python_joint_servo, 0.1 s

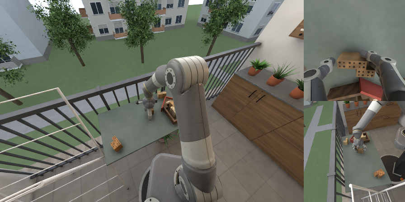R joints -25 34 7 106 -18 46 8, 515 272 69, 0 0 -100, 97 26 0, 101, tips 0 -69 176, 30 23 178, 0 55 178, -30 82 179. Torso joints 780. Base. Camera 17 169 805, 64 10 -76, 16 -99 0
arm.servo_j([-0.440, 0.598, 0.118, 1.857, -0.308, 0.806, 0.138])
arm.gripper.move(0.101)
arm.move_thumb(0.000, -0.069, 0.176)
arm.move_index(0.030, 0.023, 0.178)
arm.move_middle(0.000, 0.055, 0.178)
arm.move_ring(-0.030, 0.082, 0.179)
torso.move(0.780)
base.move(0.000, 0.000, 0.000)

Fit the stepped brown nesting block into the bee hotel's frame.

arm.gripper.move(0.077)
arm.move_thumb(0.000, -0.051, 0.177)
arm.move_middle(0.000, 0.044, 0.178)
arm.move_ring(-0.030, 0.077, 0.180)
